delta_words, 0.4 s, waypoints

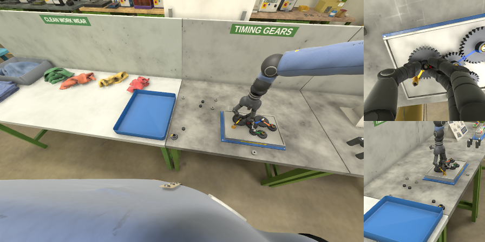R 386 634 487, 0 100 -1, 92 0 -39, 15, tips 0 -19 176, 15 17 178, -15 19 178. Base. Camera 706, 0 81 58, 100 1 0

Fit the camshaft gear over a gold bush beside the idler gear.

R down 8 tipaway 0 close 15t500530484i500476489m500475489
